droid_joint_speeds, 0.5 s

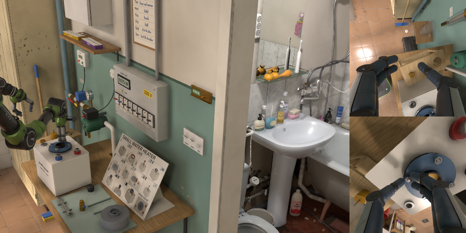R joints -32 27 72 12 -61 162, 593 126 239, 0 0 -100, -66 -75 0, 12, tips 0 -15 146, 12 14 147, -12 14 146. L joints 33 6 111 37 -75 121, 550 440 322, 31 14 -94, 87 -44 22, 42, tips 0 30 146, 12 -28 146, -12 -29 147. Torso joints 841. Base. Camera -408 -1610 1207, 68 62 -40, 67 -74 1

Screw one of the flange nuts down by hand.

[0.14, 0.28, -0.46, 0.88, -0.73, -1.88, 0.91, 0.000, 0.000, 0.000, 0.000, 0.000, 0.000, 0.000, 0.000, 0.000, 0.00, 0.00, 0.00, 0.00, 0.00, 0.00, 0.67, 0.000, 0.000, 0.000, 0.000, 0.000, 0.000, 0.000, 0.000, 0.000, 0.000, 0.000, 0.000, 0.000]
